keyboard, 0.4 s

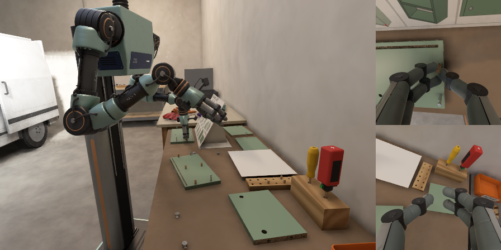R 97 173 705, 74 67 -4, 26 -33 -91, 14, tips 0 -16 145, 12 15 146, -12 15 147. L -30 414 1298, 5 99 10, -5 10 -99, 0, tips 0 8 146, 12 -8 147, -12 -1 144. Base. Camera 458, -1 25 97, 100 4 0

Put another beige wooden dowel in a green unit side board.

L> f6 thumb 0 3 2 index 0 -5 2
